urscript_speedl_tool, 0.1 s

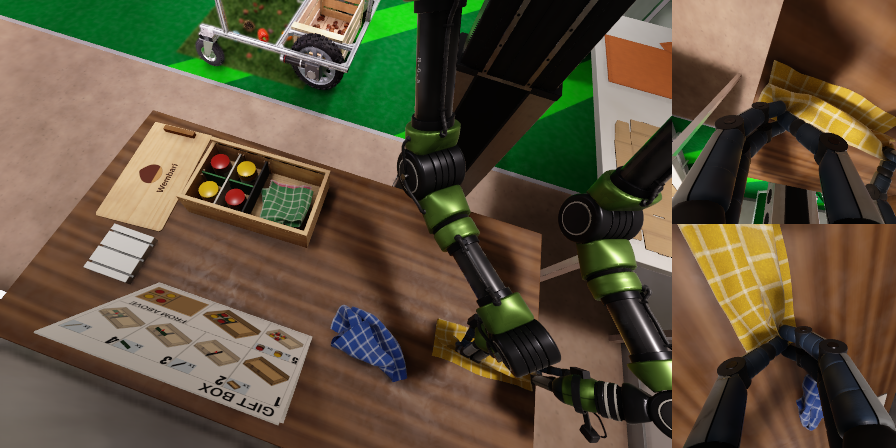R 354 739 35, -8 97 -22, -45 -23 -87, 0, tips 0 -4 145, 12 3 147, -12 2 146. L 519 740 -26, 3 97 23, -100 3 1, 0, tips 0 1 145, 12 -6 146, -12 -3 146. Base. Camera 813, 6 91 41, 100 -7 0

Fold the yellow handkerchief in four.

speedl(in_tool([-0.011, -0.050, -0.085, -0.16, 0.01, 0.27]), a=5) # right
rq_move(255) # right
set_thumb([0.000, 0.000, 0.000]) # right
set_index([0.000, 0.000, 0.000]) # right
set_middle([0.000, 0.000, 0.000]) # right
speedl(in_tool([-0.070, -0.021, -0.056, -0.12, 0.24, -0.24]), a=5) # left
rq_move(255) # left
set_thumb([0.000, 0.000, 0.000]) # left
set_index([0.000, 0.000, 0.000]) # left
set_middle([0.000, 0.000, 0.000]) # left
set_base([0.000, 0.000, 0.00])
